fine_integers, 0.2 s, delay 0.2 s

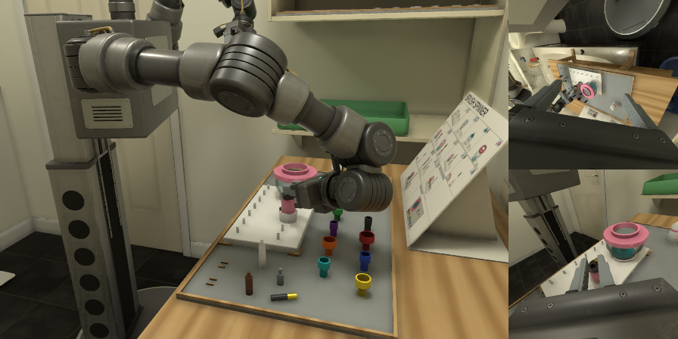R 476 -291 109, -52 80 -30, 83 56 5, 17. L 340 136 331, -6 -60 -80, 51 67 -53, 110. Base. Camera 420 -1072 440, -3 94 -35, 100 3 -2
47562,-29118,10853,-8754,-17360,-7096,1729,34025,13615,33090,7939,27651,-9387,11000,0,0,0

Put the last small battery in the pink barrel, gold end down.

48203,-36755,10726,-7585,-22582,-8508,1730,33983,13578,33110,7940,27650,-9377,11000,8,0,5
